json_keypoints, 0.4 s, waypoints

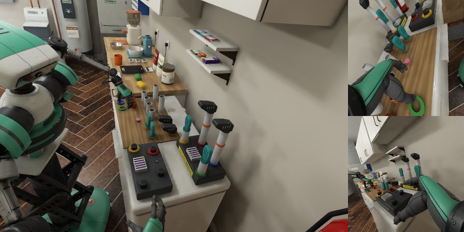R 516 -286 178, -35 82 -45, 71 54 45, 96, tips 15 -12 123, 21 106 124, 4 106 125, -13 107 122, -28 104 102. L 284 477 88, 0 -1 -100, -86 51 -1, 76, tips 15 -1 124, 24 -92 126, 7 -92 125, -10 -40 66, -22 -39 59. Base. Camera 551 -627 857, 6 80 -60, 99 2 12
{"right": {"points": [557.7, -384.5, 231.9, 474.4, -317.3, 152.5, 556.7, -254.1, 204.3], "thumb": [15.0, -12.1, 123.1], "index": [21.1, 105.7, 124.2], "middle": [4.0, 106.3, 125.3], "ring": [-12.5, 106.7, 121.6], "little": [-28.1, 104.4, 102.2]}, "left": {"points": [283.1, 478.3, 208.2, 242.3, 501.7, 87.9, 324.8, 453.2, 88.6], "thumb": [15.3, -1.4, 124.4], "index": [23.8, -91.9, 125.5], "middle": [6.6, -92.2, 125.4], "ring": [-9.8, -40.5, 66.2], "little": [-21.6, -39.3, 59.0]}, "base": [0.0, 0.0, 0.000]}

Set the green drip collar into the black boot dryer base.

{"right": {"points": [558.0, -384.4, 232.0, 474.6, -317.3, 152.6, 556.9, -254.0, 204.4], "thumb": [14.9, -12.0, 123.1]}, "left": {"points": [250.3, 531.4, 167.3, 208.5, 555.0, 47.4, 291.6, 507.6, 47.3], "thumb": [15.3, -1.0, 124.4], "index": [23.8, -92.1, 125.5], "middle": [6.6, -92.3, 125.4], "ring": [-9.8, -40.5, 66.3], "little": [-21.3, -39.2, 58.4]}, "base": [0.1, 0.0, 0.000]}
